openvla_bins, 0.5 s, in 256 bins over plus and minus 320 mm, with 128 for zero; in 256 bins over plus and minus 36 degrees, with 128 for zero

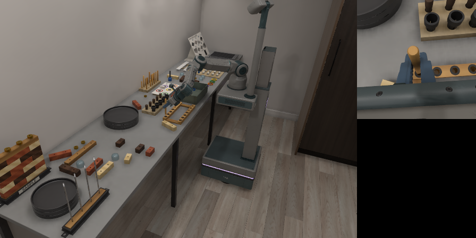R -96 -92 1915, -67 45 59, 40 -45 80, 11. Base. Camera 980, 3 -87 -50

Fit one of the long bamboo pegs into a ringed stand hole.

128 130 130 128 128 128 0 128 128 128
